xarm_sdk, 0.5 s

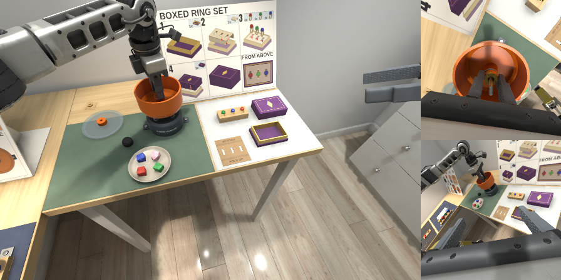R 388 -266 292, 38 80 -46, 80 -54 -28, 110. L 572 156 135, 0 0 -100, -86 -52 0, 27. Base. Camera 116 1 484, 62 1 -78, 1 -100 0
right.set_servo_cartesian([387.9, -265.6, 291.6, -148.6, -57.4, 28.7])
right.set_gripper_position(850)
left.set_servo_cartesian([572.2, 156.1, 135.5, -180.0, 0.0, -59.0])
left.set_gripper_position(209)
base.move(0.0, 0.0, 0.0)

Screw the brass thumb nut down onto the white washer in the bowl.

right.set_servo_cartesian([387.9, -265.9, 291.5, -148.5, -57.4, 28.7])
left.set_servo_cartesian([572.6, 154.8, 135.4, -180.0, 0.0, -120.7])
left.set_gripper_position(0)
base.move(-0.1, 0.0, 0.0)
